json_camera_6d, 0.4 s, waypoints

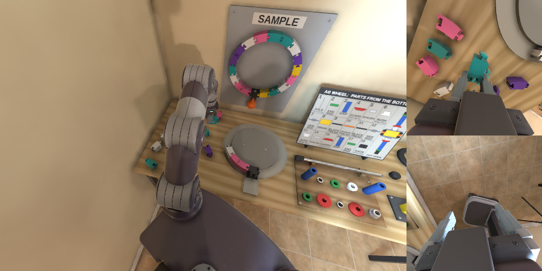R 458 487 462, 0 58 81, -25 79 -56, 94. L 31 -96 904, 0 58 82, 21 80 -57, 32. Base. Head 40 54. Camera 1496, 0 -59 -81
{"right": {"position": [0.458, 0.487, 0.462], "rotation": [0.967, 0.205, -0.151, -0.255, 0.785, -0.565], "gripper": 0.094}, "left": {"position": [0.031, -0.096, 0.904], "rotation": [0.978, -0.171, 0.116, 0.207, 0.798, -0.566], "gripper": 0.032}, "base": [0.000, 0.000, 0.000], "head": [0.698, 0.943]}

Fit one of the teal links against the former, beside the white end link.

{"right": {"position": [0.458, 0.487, 0.462], "rotation": [0.967, 0.206, -0.150, -0.254, 0.786, -0.563], "gripper": 0.094}, "left": {"position": [0.076, -0.047, 0.869], "rotation": [0.701, -0.583, 0.411, 0.713, 0.567, -0.412], "gripper": 0.000}, "base": [0.000, 0.000, 0.000], "head": [0.695, 0.942]}
